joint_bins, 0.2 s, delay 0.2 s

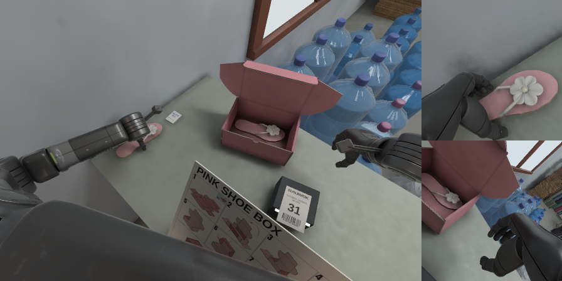R joints 79 66 -100 122 37 -56 70, 440 -249 163, 4 1 -100, 100 9 4, 41, tips 15 19 124, 21 74 125, 4 75 125, -13 75 122, -27 77 109. L joints 15 55 -40 102 15 -89 107, 383 430 14, 0 1 -100, -35 -94 -1, 78, tips 15 0 125, 21 -93 126, 4 -93 125, -13 -94 122, -27 -95 107. Torso joints 367. Base. Head 17 56. Camera 60 20 667, 53 16 -83, 29 -96 0

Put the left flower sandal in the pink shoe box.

128 128 128 128 128 128 128 107 128 128 128 128 128 128 128 128 128 128 128 128 128 128 128 128 128 128 128 128 128 128 132 129 112 128 128 136 128 128 133 128 128 130 128 128 130 129 128 128 128 128 128 128
